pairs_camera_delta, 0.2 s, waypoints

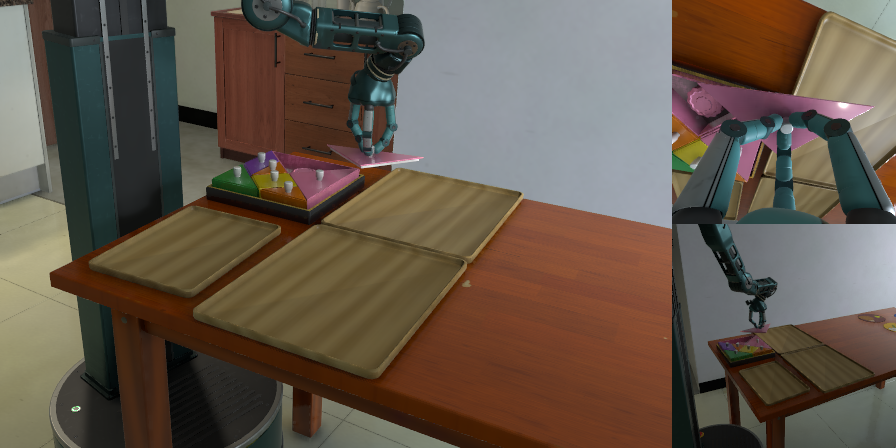R 68 -158 1450, -4 92 39, 77 28 -58, 9, tips 0 -11 151, 14 8 152, -11 6 152. Base. Camera 530, 4 -91 -40

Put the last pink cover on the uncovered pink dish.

position x=-55 y=-11 z=+19 rotation rx=+0.3 ry=+7.1 rz=+2.9 grip=-9 thumb thumb_x=+0 thumb_y=+15 thumb_z=-9 index index_x=-22 index_y=-10 index_z=-13 middle middle_x=+21 middle_y=-8 middle_z=-12 | base forward=+0 left=+0 turn_left=+0.0
